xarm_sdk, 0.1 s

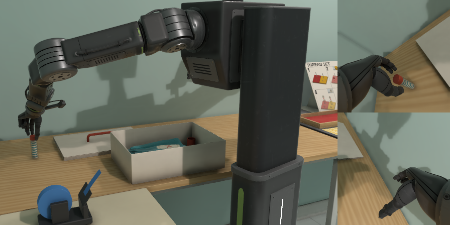R 490 -270 241, 0 0 -100, 99 17 0, 81, tips 12 -11 103, 17 85 105, 3 89 105, -11 91 102, -23 88 86. L 582 439 92, 8 6 -100, -99 -6 -8, 45, tips 12 -11 104, 20 -68 106, 5 -68 105, -8 -33 56, -18 -33 50. Base. Camera -687 817 492, 76 -60 -25, -62 -79 0
right.set_servo_cartesian([490.1, -270.0, 241.3, 179.9, -0.1, 99.6])
right.set_gripper_position(850)
right.move_thumb(12.4, -10.7, 103.1)
right.move_index(17.4, 85.4, 105.4)
right.move_middle(2.9, 89.5, 105.5)
right.move_ring(-10.7, 90.5, 102.4)
right.move_little(-23.3, 88.0, 85.6)
left.set_servo_cartesian([581.8, 438.6, 91.6, -175.3, 2.9, -86.3])
left.set_gripper_position(473)
left.move_thumb(12.1, -10.8, 104.5)
left.move_index(20.1, -68.0, 105.7)
left.move_middle(5.5, -68.4, 105.2)
left.move_ring(-8.1, -33.4, 55.7)
left.move_little(-17.8, -32.9, 49.9)
base.move(0.0, 0.0, 0.0)

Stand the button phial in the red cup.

right.set_servo_cartesian([490.3, -270.0, 241.3, 179.9, -0.1, 99.6])
right.move_thumb(13.2, -10.4, 103.1)
right.move_index(17.6, 89.0, 103.7)
right.move_middle(3.0, 89.7, 105.4)
right.move_ring(-10.6, 90.5, 102.4)
right.move_little(-23.2, 88.2, 85.7)
left.set_servo_cartesian([582.4, 439.7, 89.7, -176.9, -6.0, -82.7])
left.set_gripper_position(476)
left.move_thumb(12.2, -10.5, 104.5)
left.move_index(20.1, -68.2, 105.7)
left.move_middle(5.5, -68.5, 105.2)
left.move_ring(-8.1, -33.4, 55.8)
left.move_little(-17.6, -33.0, 49.9)
